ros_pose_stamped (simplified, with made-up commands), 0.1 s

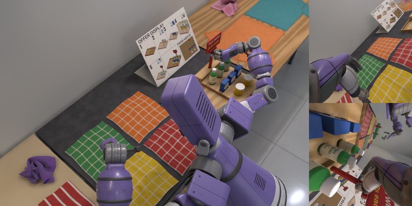R 273 -645 165, 91 -26 -33, 24 97 -10, 2, tips 16 34 124, 16 58 125, 6 45 62, -10 43 55. L 441 166 224, 0 0 -100, -78 63 0, 62, tips 15 -8 124, 24 -85 125, 6 -86 126, -10 -40 66. Base. Camera 30 623 1256, 28 -57 -77, -91 -41 -3
right_pose: {position: {x: 0.2733, y: -0.6452, z: 0.1653}, orientation: {x: 0.073, y: 0.813, z: -0.110, w: 0.568}}
right_gripper: {position: 0.0025}
right_thumb: {thumb_x: 0.0162, thumb_y: 0.0340, thumb_z: 0.1244}
right_index: {index_x: 0.0158, index_y: 0.0580, index_z: 0.1253}
right_middle: {middle_x: 0.0063, middle_y: 0.0448, middle_z: 0.0622}
right_ring: {ring_x: -0.0099, ring_y: 0.0432, ring_z: 0.0551}
left_pose: {position: {x: 0.4410, y: 0.1661, z: 0.2241}, orientation: {x: 0.431, y: -0.903, z: 0.002, w: 0.000}}
left_gripper: {position: 0.0623}
left_thumb: {thumb_x: 0.0145, thumb_y: -0.0078, thumb_z: 0.1242}
left_index: {index_x: 0.0241, index_y: -0.0848, index_z: 0.1254}
left_middle: {middle_x: 0.0065, middle_y: -0.0855, middle_z: 0.1255}
left_ring: {ring_x: -0.0099, ring_y: -0.0404, ring_z: 0.0657}
base: {forward: 0.0000, left: 0.0000, turn_left: 0.000}

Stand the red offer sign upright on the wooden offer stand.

right_pose: {position: {x: 0.2732, y: -0.6448, z: 0.1636}, orientation: {x: 0.073, y: 0.813, z: -0.109, w: 0.568}}
right_gripper: {position: 0.0000}
right_thumb: {thumb_x: 0.0172, thumb_y: 0.0461, thumb_z: 0.1205}
right_index: {index_x: 0.0171, index_y: 0.0463, index_z: 0.1210}
right_middle: {middle_x: 0.0063, middle_y: 0.0449, middle_z: 0.0623}
right_ring: {ring_x: -0.0100, ring_y: 0.0432, ring_z: 0.0550}
left_pose: {position: {x: 0.4410, y: 0.1660, z: 0.2241}, orientation: {x: 0.431, y: -0.903, z: 0.002, w: 0.000}}
left_gripper: {position: 0.0629}
left_thumb: {thumb_x: 0.0146, thumb_y: -0.0079, thumb_z: 0.1243}
left_index: {index_x: 0.0240, index_y: -0.0850, index_z: 0.1254}
left_middle: {middle_x: 0.0065, middle_y: -0.0857, middle_z: 0.1255}
left_ring: {ring_x: -0.0099, ring_y: -0.0404, ring_z: 0.0658}
base: {forward: 0.0000, left: -0.0001, turn_left: 0.000}
